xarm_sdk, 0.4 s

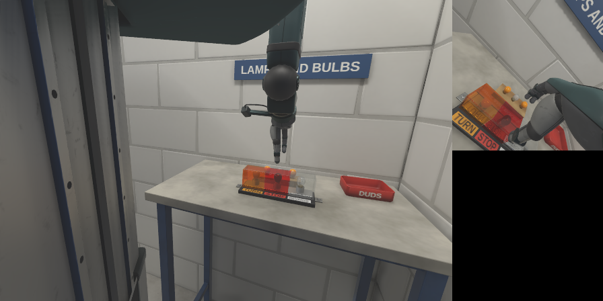R 304 372 1017, 11 7 -99, 51 85 12, 73, tips 15 3 125, 24 91 126, 6 91 125. Base. Camera 39 -190 1164, 17 96 -23, 99 -17 3
arm.set_servo_cartesian([304.0, 372.0, 1016.6, 173.1, 3.2, 148.4])
arm.set_gripper_position(644)
arm.move_thumb(15.2, 3.3, 124.8)
arm.move_index(23.6, 90.6, 125.5)
arm.move_middle(6.1, 91.4, 125.4)
base.move(0.0, 0.0, 0.0)

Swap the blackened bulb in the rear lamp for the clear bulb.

arm.set_servo_cartesian([308.7, 380.9, 948.5, 180.0, 2.7, 149.0])
arm.set_gripper_position(659)
arm.move_thumb(15.1, 1.6, 124.4)
arm.move_index(23.6, 91.3, 125.6)
arm.move_middle(6.1, 91.3, 125.4)
